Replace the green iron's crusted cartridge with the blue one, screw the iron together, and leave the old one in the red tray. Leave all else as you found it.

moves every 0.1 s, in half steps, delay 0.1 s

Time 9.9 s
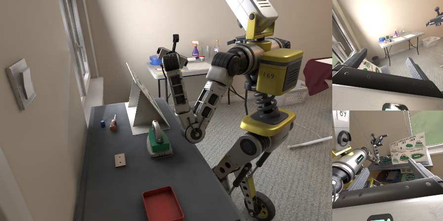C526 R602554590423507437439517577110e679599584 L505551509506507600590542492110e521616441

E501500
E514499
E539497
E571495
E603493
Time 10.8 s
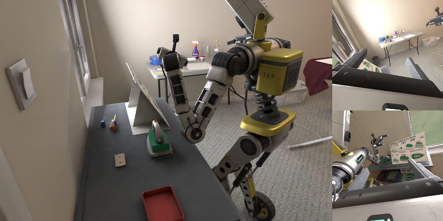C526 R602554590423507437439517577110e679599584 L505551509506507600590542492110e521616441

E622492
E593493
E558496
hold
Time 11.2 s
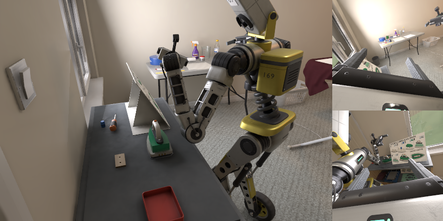C526 R602554590423507437439517577110e679599584 L505551509506507600590542492110e521616441

hold
hold
hold
hold
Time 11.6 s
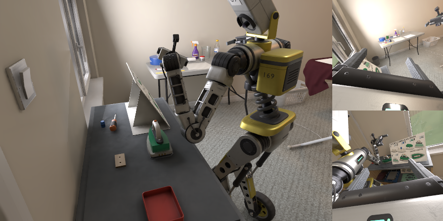C526 R602554590423507437439517577110e679599584 L505551509506507600590542492110e521616441

hold
L481506478495492494460
L463510454489484487460
L451514438486480483460
L445518432485478481468
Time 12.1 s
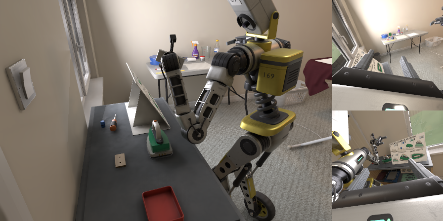C526 R602554590423507437439517577110e679599584 L499553500497513599594535498065e522614436

L441522429483476480500
L439522430483476480500
L438522432483474480500
L438524434483474480500e510472451
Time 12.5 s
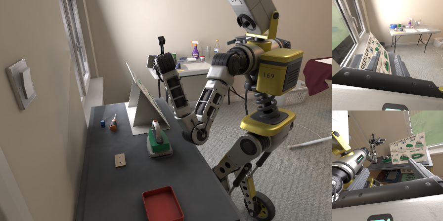C526 R602554590423507437439517577110e679599584 L485558485482527595597521512042e522609428

L435526436483474480500e510468451
L435526438483474480500e496474472
L434528441482474482500e488478484
L432532445482476482500
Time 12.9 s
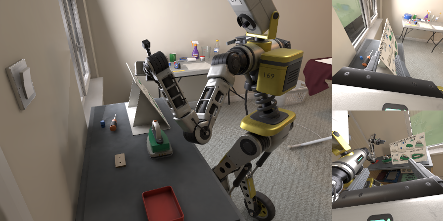C526 R602554590423507437439517577110e679599584 L471564471470542585595509529042e522603421

L429536449482476482500
L425538456482474482500
L423542463482474482500
L418548472482474482500
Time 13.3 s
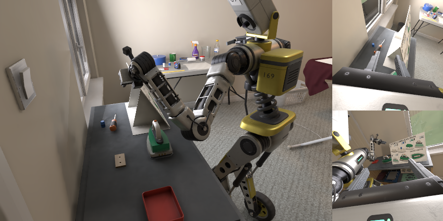C526 R602554590423507437439517577110e679599584 L455572461462558572589501545042e520597416

L417554486482476484500
L416558503484478485500
L421560521485482487500
L427560537488486492500
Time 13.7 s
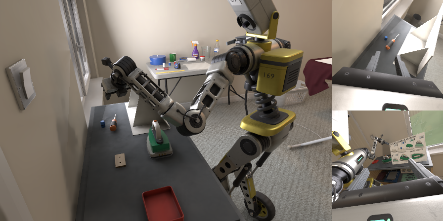C526 R602554590423507437439517577110e679599584 L437584461460571558581497559042e514590415

L435560552491490495500
L443560561492494498500e471470508
L449558569
L456558575498502499500
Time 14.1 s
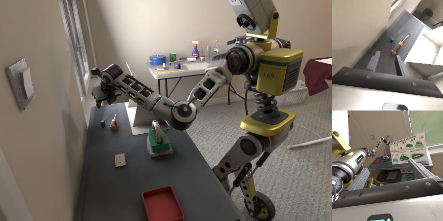C526 R602554590423507437439517577110e679599584 L424598473459576552578499563042e507584418

L463558579
L467560578499504502500
L471562571501504504500
L477562560501504504500
